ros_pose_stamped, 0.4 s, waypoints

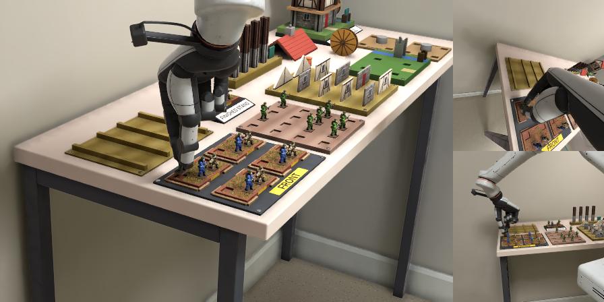R 693 265 49, -5 6 -100, 53 -85 -7, 0, tips 21 53 177, 23 81 178, 9 62 98, -14 58 86, -30 57 78. Camera 427 1264 501, 18 -90 -40, -98 -22 5
pose: {position: {x: 0.6931, y: 0.2650, z: 0.0491}, orientation: {x: -0.961, y: -0.275, z: 0.016, w: 0.034}}
gripper: {position: 0.0000}
thumb: {thumb_x: 0.0214, thumb_y: 0.0530, thumb_z: 0.1767}
index: {index_x: 0.0231, index_y: 0.0806, index_z: 0.1781}
middle: {middle_x: 0.0088, middle_y: 0.0622, middle_z: 0.0980}
ring: {ring_x: -0.0136, ring_y: 0.0578, ring_z: 0.0863}
little: {little_x: -0.0302, little_y: 0.0568, little_z: 0.0782}

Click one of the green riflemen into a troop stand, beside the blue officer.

pose: {position: {x: 0.6928, y: 0.2647, z: 0.0425}, orientation: {x: -0.961, y: -0.276, z: 0.015, w: 0.034}}
thumb: {thumb_x: 0.0220, thumb_y: 0.0575, thumb_z: 0.1756}
index: {index_x: 0.0235, index_y: 0.0773, index_z: 0.1766}
middle: {middle_x: 0.0087, middle_y: 0.0620, middle_z: 0.0977}
ring: {ring_x: -0.0137, ring_y: 0.0580, ring_z: 0.0860}
little: {little_x: -0.0292, little_y: 0.0568, little_z: 0.0787}
